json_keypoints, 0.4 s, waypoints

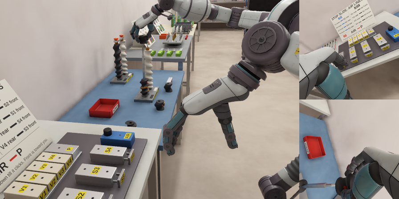R 707 -669 393, 14 -48 -87, 95 30 -1, 37, tips 22 28 153, 33 83 154, 8 88 154. L 543 346 329, 0 0 -100, -100 0 0, 119, tips 22 14 152, 30 -130 154, 6 -130 154. Base. Camera 650 850 664, 2 -92 -40, -100 0 -4
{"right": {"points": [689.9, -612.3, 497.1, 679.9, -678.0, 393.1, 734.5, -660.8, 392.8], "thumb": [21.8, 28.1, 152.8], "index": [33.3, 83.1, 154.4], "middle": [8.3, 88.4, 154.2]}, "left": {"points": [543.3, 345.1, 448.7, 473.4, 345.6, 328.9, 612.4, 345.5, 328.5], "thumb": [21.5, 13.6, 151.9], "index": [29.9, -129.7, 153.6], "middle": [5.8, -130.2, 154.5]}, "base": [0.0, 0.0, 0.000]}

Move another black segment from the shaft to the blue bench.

{"right": {"points": [627.6, -609.7, 464.0, 625.2, -673.8, 360.3, 666.1, -660.4, 360.0], "thumb": [20.8, 40.1, 150.8], "index": [32.8, 78.9, 152.9], "middle": [9.3, 82.4, 152.2]}, "left": {"points": [542.7, 345.6, 449.1, 473.1, 345.5, 329.1, 612.1, 345.5, 329.1]}, "base": [0.1, 0.0, 0.000]}
